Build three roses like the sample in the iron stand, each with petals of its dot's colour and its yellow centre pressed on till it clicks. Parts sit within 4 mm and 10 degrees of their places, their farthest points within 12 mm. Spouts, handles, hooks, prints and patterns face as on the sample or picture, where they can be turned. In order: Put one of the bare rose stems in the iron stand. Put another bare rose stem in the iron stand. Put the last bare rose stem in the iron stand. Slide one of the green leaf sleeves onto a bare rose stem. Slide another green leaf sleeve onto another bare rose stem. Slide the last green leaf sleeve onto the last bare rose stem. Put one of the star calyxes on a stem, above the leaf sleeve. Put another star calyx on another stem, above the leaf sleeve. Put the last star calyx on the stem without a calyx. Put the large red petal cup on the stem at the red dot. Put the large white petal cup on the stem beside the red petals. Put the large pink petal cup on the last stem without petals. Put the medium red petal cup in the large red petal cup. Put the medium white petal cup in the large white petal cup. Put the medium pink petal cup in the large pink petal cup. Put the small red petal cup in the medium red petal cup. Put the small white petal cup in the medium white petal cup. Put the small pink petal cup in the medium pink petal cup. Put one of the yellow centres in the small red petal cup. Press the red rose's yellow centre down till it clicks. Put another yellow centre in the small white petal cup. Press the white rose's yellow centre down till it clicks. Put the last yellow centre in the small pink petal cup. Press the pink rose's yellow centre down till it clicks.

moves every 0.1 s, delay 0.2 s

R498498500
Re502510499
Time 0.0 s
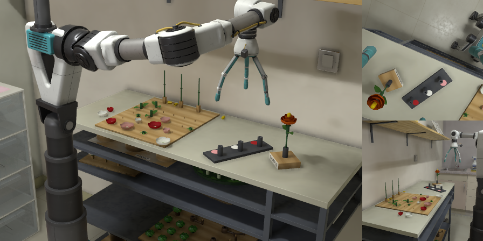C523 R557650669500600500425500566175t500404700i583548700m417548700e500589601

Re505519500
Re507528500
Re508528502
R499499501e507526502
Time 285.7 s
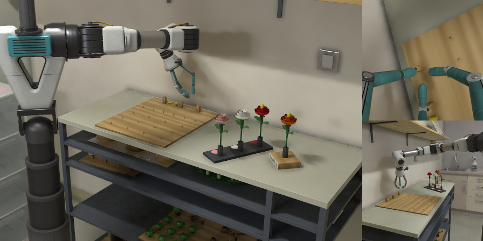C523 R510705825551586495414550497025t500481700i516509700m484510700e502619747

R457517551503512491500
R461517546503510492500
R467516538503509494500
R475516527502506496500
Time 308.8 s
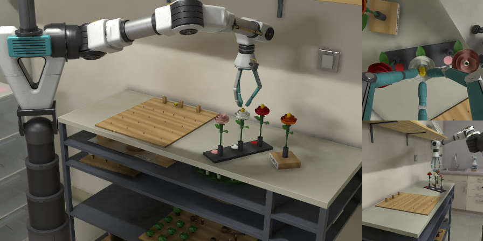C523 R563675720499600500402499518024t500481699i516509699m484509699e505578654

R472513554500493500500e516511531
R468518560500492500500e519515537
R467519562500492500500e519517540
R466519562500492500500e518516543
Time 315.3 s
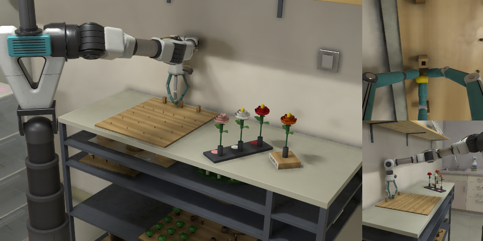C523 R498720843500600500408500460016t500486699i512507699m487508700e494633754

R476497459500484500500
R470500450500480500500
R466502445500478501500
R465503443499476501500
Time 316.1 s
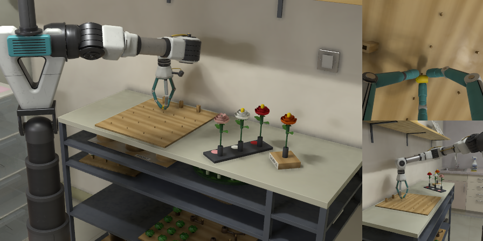C523 R482720816500600500431501427016t500486699i512507699m487508700e510625732

R474505458499483500500
R480505469499488500500
R486506478500493500500
R492506487
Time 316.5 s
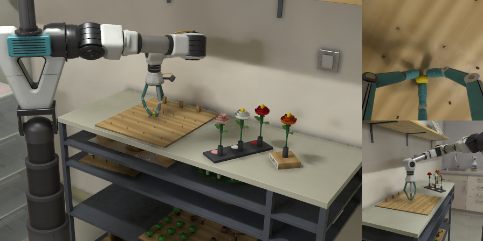C523 R472722800500600500449500414016t500486699i512507699m487508700e513621725

R496506493
R498504497499500501500i496499499m504496498
hold
hold
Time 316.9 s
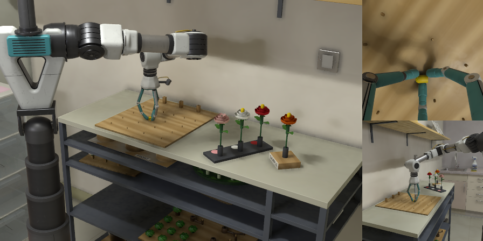C523 R470724796500600500453500412016t500486699i512507699m487508700e513621724

hold
hold
hold
Ri497499499m505498498
R499499500
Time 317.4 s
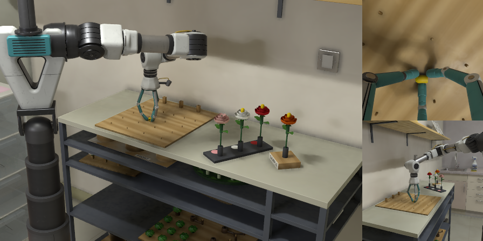C523 R469725796499600499453499412015t500486699i512507699m487507700e513621725

hold
hold
hold
hold
Rt500501500i499499499m502498499
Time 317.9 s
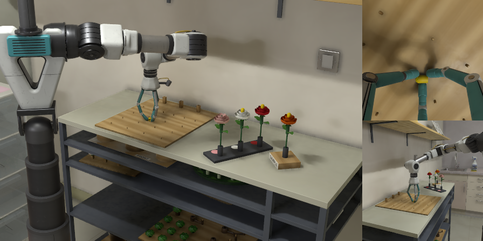C523 R469725796499600499453499412015t500486699i512507699m487507699e513621725

Rt500499500i500500501m500500501
Ri501501500m499501500
Rt500498500i501501500m499501500
Rt500498500i502501500m498501500
Rt500497500i503502500m497501500
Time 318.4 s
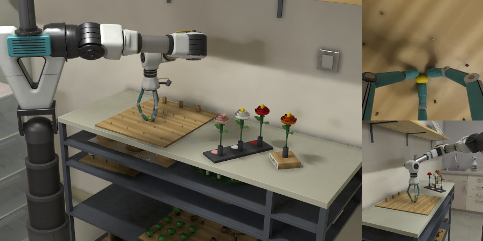C523 R469725796499600499453499412018t500485699i513508700m486508700e513621725

Rt500496500i504502500m497502500
Rt500496500
Ri502501500m499501500
hold
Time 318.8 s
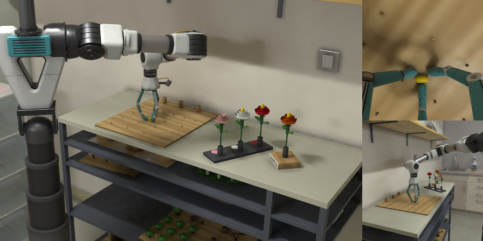C523 R469725796499600499453499412026t500481699i517510699m483510700e513621725

R499498500497502498500
R499497501492507497500
R497497503486511495500e487517527
R497497504483513495500
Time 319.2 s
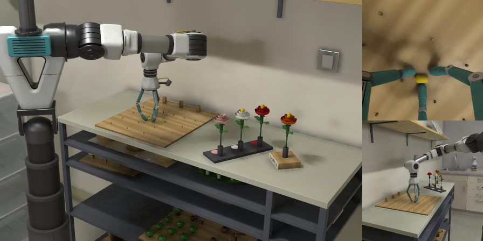C523 R470725796501600496451497413029t500479699i518510700m482510700e512622726

R497496505482514494500
R498496504482514494500
R497497503481514494500
R497498503481514494500
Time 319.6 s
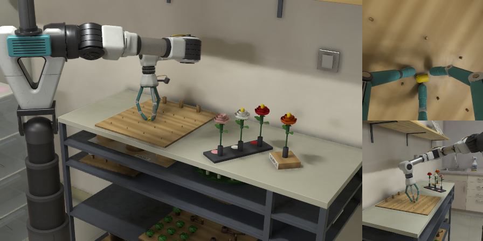C523 R469724796504597476437484424029t500479699i518510700m482510700e506629737

R497499504481514494500
R498500504482514494500
R499500503482514494500
R499501503482514494500
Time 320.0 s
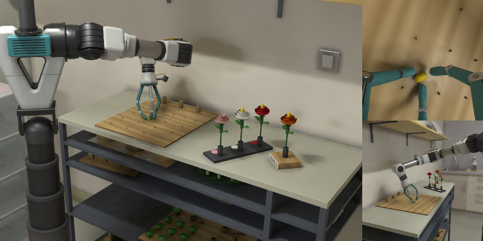C523 R469723796505589455425474440029t500479699i518510700m482510700e497636749

R499501502485511494500
R498501501491507496500
hold
hold
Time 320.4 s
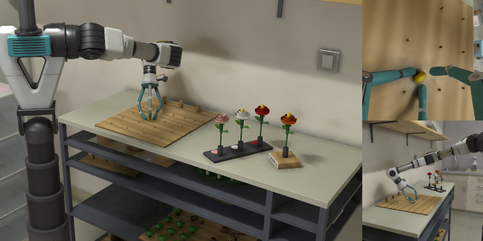C523 R468724797502579439415469457029t500479699i518510700m482510700e488640757

R500499498
hold
hold
hold
hold
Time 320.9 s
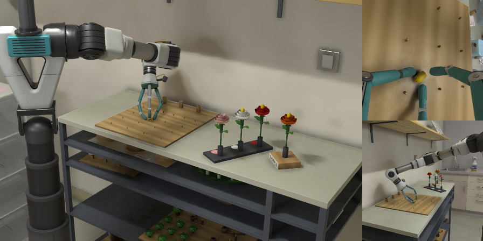C523 R468724797503579439415469457028t500479699i518510700m482511700e488640758

R499499498
Rt500499501
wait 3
Rt500503500i497499500m503498500
Rt500505500i496497500m505497500
Rt500506500i496497500
R499498498t500505500i496497500m505497500
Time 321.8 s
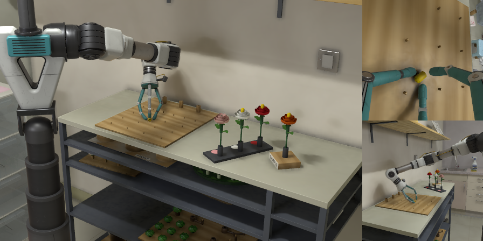C523 R469724797503579439415469457022t500482700i516509700m485509700e488640757

Rt500502499i498499499m502499499
Rt500504498i495498498m505497498
hold
Rm504496499
